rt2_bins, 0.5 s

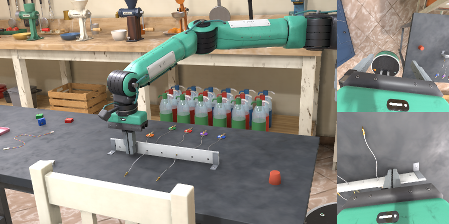R 654 -654 22, -2 0 -100, 13 -99 0, 3. L 622 -32 242, 0 0 -100, 0 -100 0, 110. Camera 1494 23 506, -80 -51 -33, -52 85 -6

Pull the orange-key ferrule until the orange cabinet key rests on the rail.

0 159 132 128 133 94 128 255 128 128 128 128 128 128 0
